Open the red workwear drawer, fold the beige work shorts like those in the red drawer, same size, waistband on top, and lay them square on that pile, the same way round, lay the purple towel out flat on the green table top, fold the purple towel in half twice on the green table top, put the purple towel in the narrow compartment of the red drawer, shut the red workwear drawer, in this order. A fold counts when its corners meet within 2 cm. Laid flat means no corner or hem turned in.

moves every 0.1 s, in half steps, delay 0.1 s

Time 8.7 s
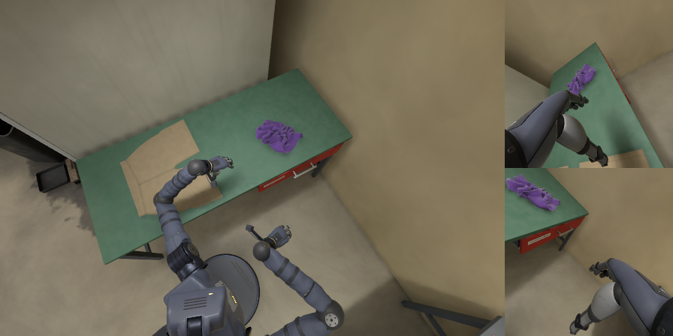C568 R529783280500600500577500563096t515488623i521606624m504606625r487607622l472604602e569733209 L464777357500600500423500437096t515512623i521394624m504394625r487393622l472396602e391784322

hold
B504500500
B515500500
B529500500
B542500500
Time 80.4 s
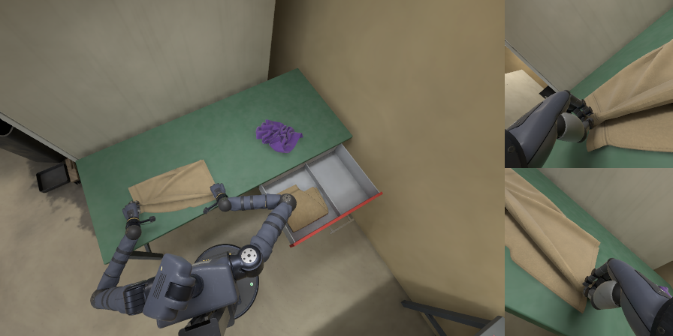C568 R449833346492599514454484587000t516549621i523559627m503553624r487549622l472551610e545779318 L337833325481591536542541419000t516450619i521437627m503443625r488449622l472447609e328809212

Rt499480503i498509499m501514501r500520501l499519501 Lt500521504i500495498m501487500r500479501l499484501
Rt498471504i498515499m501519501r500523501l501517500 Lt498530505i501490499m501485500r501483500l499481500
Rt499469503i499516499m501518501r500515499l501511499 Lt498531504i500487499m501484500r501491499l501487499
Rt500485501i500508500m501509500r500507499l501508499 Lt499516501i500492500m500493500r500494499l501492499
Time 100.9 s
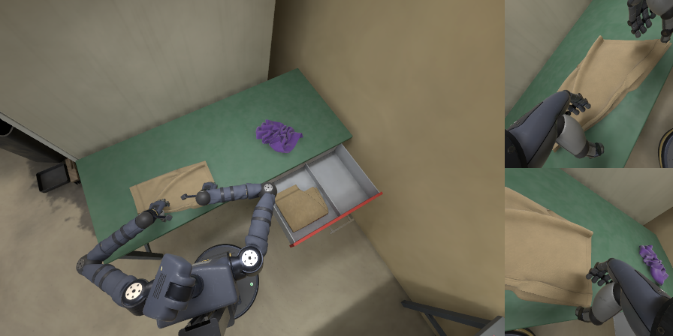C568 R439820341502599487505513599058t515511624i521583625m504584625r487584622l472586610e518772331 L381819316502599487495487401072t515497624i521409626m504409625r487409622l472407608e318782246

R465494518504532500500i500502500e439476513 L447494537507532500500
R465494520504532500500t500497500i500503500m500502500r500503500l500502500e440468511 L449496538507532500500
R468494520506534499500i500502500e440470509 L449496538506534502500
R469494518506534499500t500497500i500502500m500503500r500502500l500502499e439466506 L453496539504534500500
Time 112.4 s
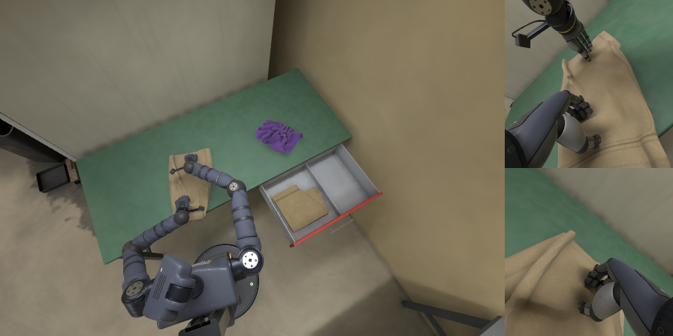C568 R406837392500600500464500593034t514521624i520570625m504570625r487566622l473568609e483767332 L411837328499600500536501407042t515482625i521425625m504425625r487424622l472422609e354813267

R491512499498486499500 L527512503500486500500
R491512499500486500500 L527512503500486500500i500501500
R493512500500486500500 L524512504497486501500
R493512500500484500500t501502500 L526512505497486501500t503500500
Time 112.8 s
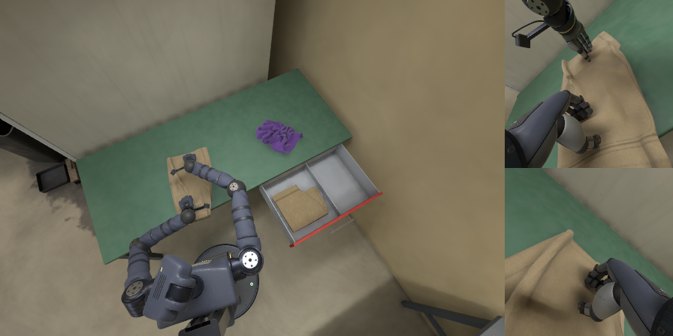C568 R405837392501600500455500589034t514521624i520570625m504570625r487566622l473568609e483768332 L416837329499600500545501411042t515482625i521425626m504424625r487424622l472422609e361814270

R492512497498484499500 L526510505500486500500
R492512497498486499500 L524510506500486500500
R492510497499488502500 L520510506498488499500
R494510498499492502500i501501501 L515510503498492499500
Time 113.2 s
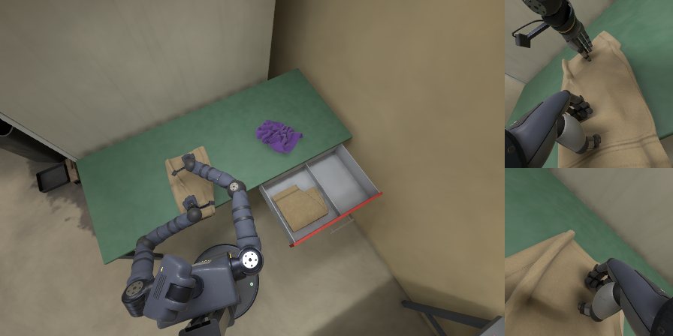C568 R403837392501600500446501584034t514521624i520570625m504570625r487566622l473568609e483769332 L421837330499600500554501416042t515482625i521424626m504424625r487424622l472422609e368815273

R497512501500494500500 L511510502500494500500i500501499
L506510502
R498512499 Lt502500499
Li500501500
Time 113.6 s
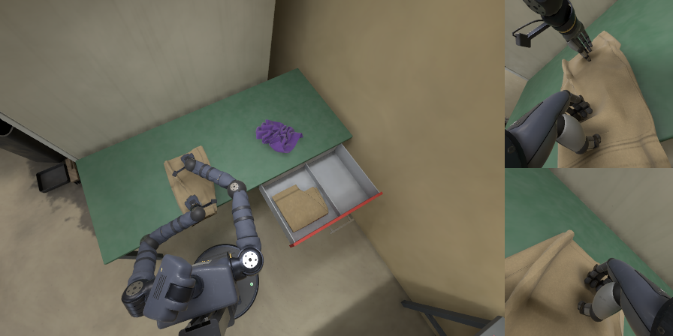C568 R403837391500600500443500582034t514521624i521571625m504570625r487566622l473568609e484769332 L423837330499600500557501418042t515482624i521425625m504424625r487424622l472422609e370816273

L502510501
Lt502500500
Lt502500501
Li500501501
hold
L504510498m501501501
R501514498 L503510495
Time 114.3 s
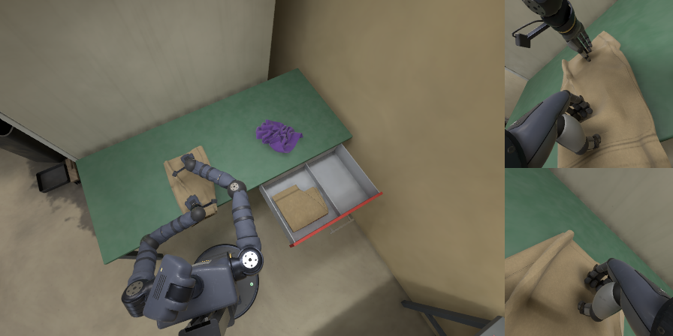C568 R403837391500600500443500582034t514521624i521571625m504570625r487566622l473568609e484769332 L423837330499600501557501418042t515482624i521425626m504424625r487424622l472422609e370816273

R502512497 L505510492m501501500
L507510490i500501500
R500514496 L508510488
R502514494 L508510488t500502500i500502499
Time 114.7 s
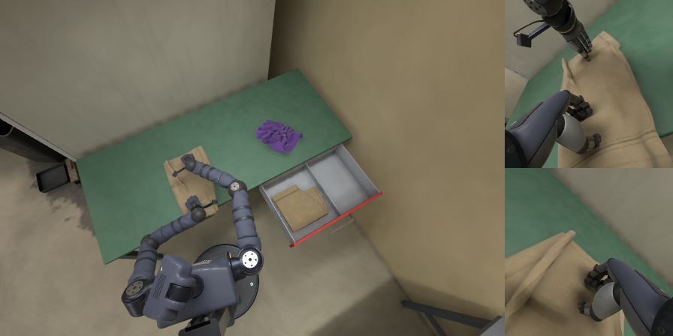C568 R403837391500600500443500582034t515521624i521571626m504570625r487566622l473568609e484769332 L424837328499600501557501418043t516481624i521423626m505423626r487424622l472422609e371816273

L507512485m499502499
R502512497i500499500 L506510487i500503499
R502512497 L504510491t499503501m499504500
L502510494m499504500
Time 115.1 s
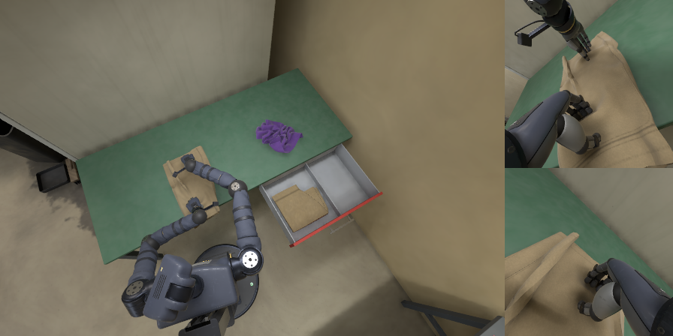C568 R403837390500600500443500582035t515521624i521572626m504571625r487566622l473568609e485768332 L425837326499600501557501418042t516481624i521424625m504423625r487424622l472422609e370815274

R503512499 Lt499504501
L500512496497500501500m500504499
Lt499504500
Lt499503500
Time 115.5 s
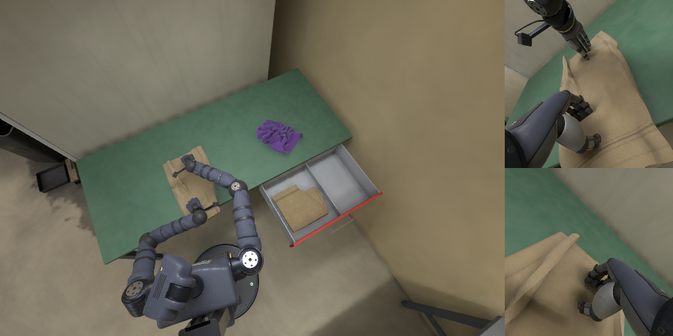C568 R403837390500600500443500582035t515521624i521572626m504571625r487566622l473568609e485768332 L426837326499600501557501418042t516482625i521425625m504424625r487424622l472422609e369813276

Le482472517
Li499501501e479464522
R503510499 L498506499t499503500e486474515
R503504499 L498500499e490478515
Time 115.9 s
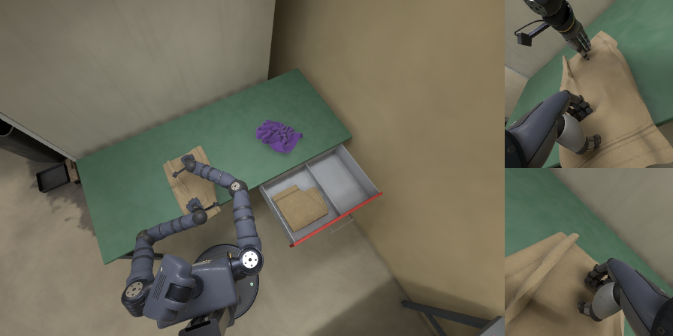C568 R403837390500600500443500582035t515521624i521572626m504571625r487566622l473568609e485768332 L426837326499600500557501418042t515483624i521425626m504425625r487424622l472422609e366808279

R502490501 L500488500i500501500e485458526
R502472501498500499500 L500470500t499501500i500500499m501500500l500499500e483438537
R503452499500500500500t500501500r500501500l500501500 L498456499502504501500m500498500r500499500e483432534
R508436495503502502500r500503500l500503500 L498448496505508503500t500499500i500498500m500497501e483440527
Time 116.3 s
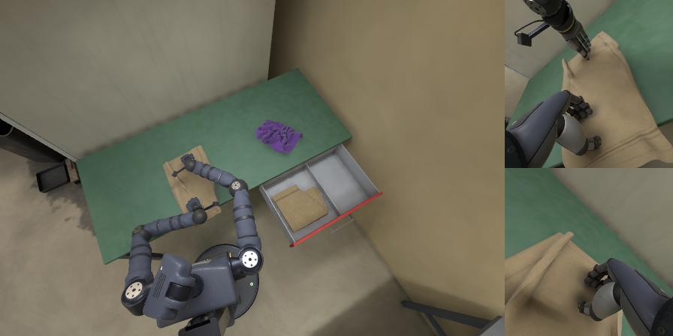C568 R403833390501600499443501582033t515523624i521571626m504570625r487566622l473568609e487765333 L425833326499600500557501418044t514485624i520425625m504426625r487424622l472422609e363797285

R517430489505504503500t500495500i500505500m500506500r500510500l500510500 L493450493509512504500i500497500m500497500r500499500l501498500e479446517
R529436481505504503500t500498500i500503500m500503500r500507500l500506500 L488458490511516505500m500498500r500499500e471444512
R541444474505504503500t500494500i500506500m500506500r500508500l500508500 L483468486511516505500t501500500m500498500r500498500l500498500e467442507
R548452469505504503500t500499500i500500499m500500501r500501500l500501500 L479474484510514507500r500499500e466444504
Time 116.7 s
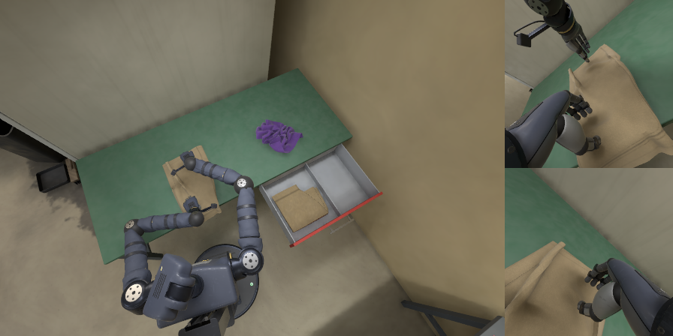C568 R408819387498600503445496584039t515520624i521574626m504574625r487574622l473576609e497756334 L423823324496600508548509413046t514484624i521423625m504423625r487422622l473420609e357784288

R555460467505504503500t500496500i500503500m500504500r500504500l500504500 L478480483508512505500t500501500i500499500m500498500r500499500l500499500e465448499
R557468463503504502500t500499500i500501500m499500500r500501500l499500500 L476484482509512504500t500501500m500499500e466450494
R558474462503504502500t500497500i500504500m500503500r500503500l500503500 L474488481509512504500t500502500i500499500m500499500r500498500l500499500e466458490
R559480460503502502500t500499500i500501500m500501500r500501500l500501500 L473490480507510504500t500501500r500499500
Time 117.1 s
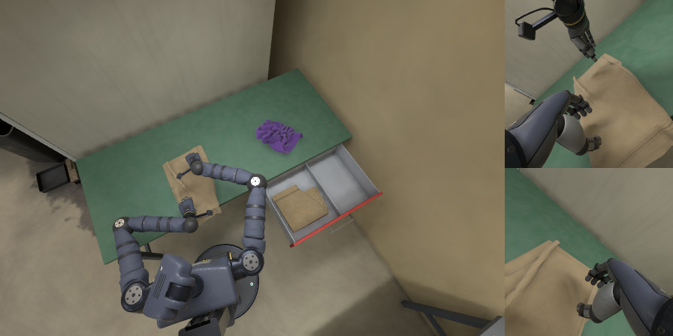C568 R419811380496600507448491585045t515517624i521577625m504577625r487578622l472579609e513751333 L418819321494599516540517410048t515485624i521422625m504421625r487421622l473419609e350774287

R563484462503502502500t500497500i500502500m500503500r500502500l500503500 L471492482507510504500t500501500i500499500m500499500r500499500l500499500
R563486462502502501500t500499500i499500500m500501500r500501500l500501500 L471494482507510504500
R556492465502502501500t500498500i500502500m500502500r500502500l500502500 L476496482505508503500t500501500i500499500m500499500r500499500l500499500
R546496470502502501500 L479500484503506502500
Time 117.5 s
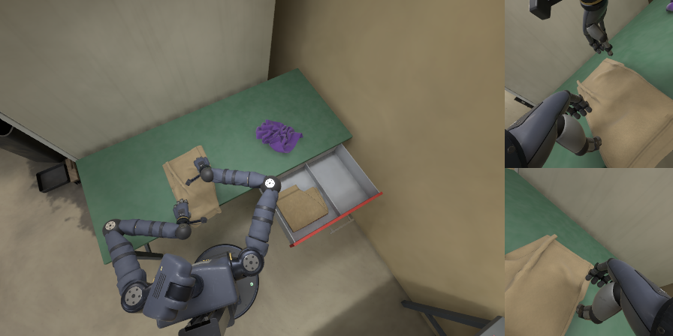C568 R432807372494599510450488586049t515515624i521579625m504579625r487579622l473582609e528749329 L412817317492597521532523408050t515486624i521421625m504420625r487420622l472418609e343772283

R533498478 L485500490504504500500
R520500487 L490500493
R510500495 L495500497500502500500
R504500498
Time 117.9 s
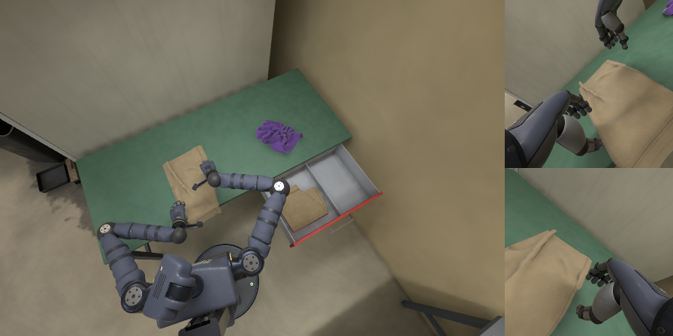C568 R439807368494599511451487586052t515514624i521580625m504581625r487581622l473583609e533749327 L410817315492597524530525408051t515486624i521420625m504420625r487420622l472417609e340772281

hold
hold
hold
B496500501
B486500503
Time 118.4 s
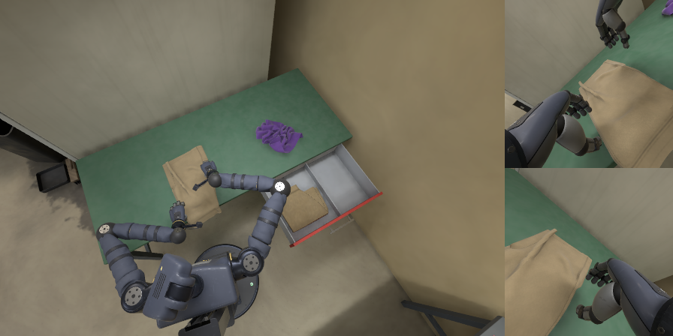C568 R439807368494599511450488586052t515514624i521580625m504581625r487581622l473583609e533749326 L409817315492597524529525408051t515486624i521420625m504420625r487420622l472417609e340772280

B472500505
L503498492502500501500 B460500507
B450500509
B442499511
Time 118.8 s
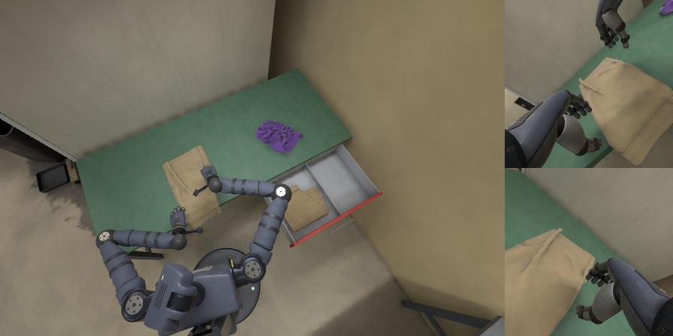C568 R441807355494599511449488585052t515514624i521580625m504581625r487581622l473583609e536749313 L412817302492597523530525408051t515486624i521420625m504420625r487420622l472417609e344772263

B438499512
B438499511
B441499510
B448499509
